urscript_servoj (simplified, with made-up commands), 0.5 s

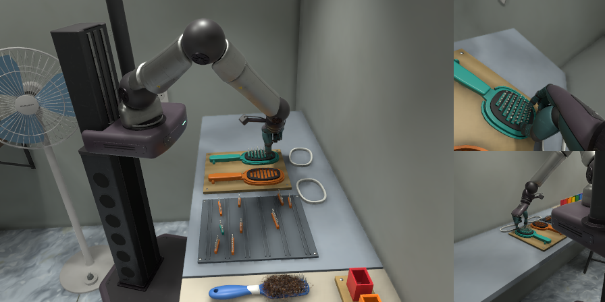R joints 26 61 47 105 -6 34 -96, 431 178 35, 0 0 -100, -28 96 0, 19, tips 14 23 124, 15 71 125, 7 44 66, -10 41 59, -22 41 53. Torso joints 688. Base. Camera 604 -876 647, -26 83 -49, 96 27 -6
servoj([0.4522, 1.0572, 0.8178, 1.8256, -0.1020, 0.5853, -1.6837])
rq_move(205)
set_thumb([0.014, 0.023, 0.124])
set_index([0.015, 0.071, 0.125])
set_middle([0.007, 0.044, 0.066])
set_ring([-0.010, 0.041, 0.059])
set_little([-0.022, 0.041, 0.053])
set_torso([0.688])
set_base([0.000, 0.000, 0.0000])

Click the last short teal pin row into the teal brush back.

servoj([0.4677, 1.0188, 0.8371, 1.8394, -0.0915, 0.6078, -1.6716])
rq_move(189)
set_thumb([0.014, 0.019, 0.124])
set_index([0.015, 0.075, 0.125])
set_middle([0.007, 0.043, 0.066])
set_ring([-0.010, 0.040, 0.058])
set_little([-0.021, 0.040, 0.054])
